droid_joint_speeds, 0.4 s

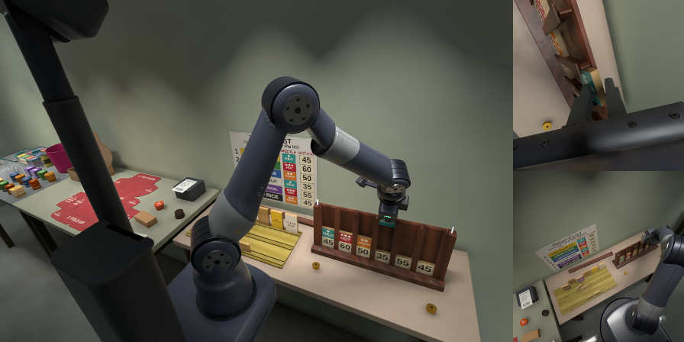R joints 49 38 87 34 39 17, 470 -347 214, 48 -1 -88, 88 1 48, 20. Torso joints 528. Base. Camera -293 -367 764, 75 48 -46, 49 -87 -11

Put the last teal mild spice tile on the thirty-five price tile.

[0.26, 0.07, 0.30, 1.48, 0.09, -1.62, 0.83, 0.000, 0.000, 0.000, 0.000]
